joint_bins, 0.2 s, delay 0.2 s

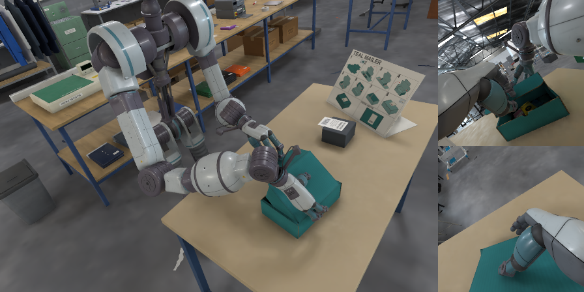R joints 37 15 -22 93 33 -78 81, 746 -31 915, 1 78 -62, 72 -44 -54, 98, tips 22 -1 153, 30 117 155, 6 117 154. L joints 9 13 -35 128 -28 -58 36, 564 -6 970, 57 -7 -82, -81 9 -58, 12, tips 22 -41 153, 30 -72 155, 5 -73 154. Torso joints 556. Base. Camera 1049 -662 1673, -61 52 -60, 73 67 -17

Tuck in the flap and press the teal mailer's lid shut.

128 128 128 128 128 128 128 209 128 128 128 128 128 128 128 128 128 128 128 128 128 128 128 128 0 129 121 126 128 132 127 128 131 128 128 128 128 128
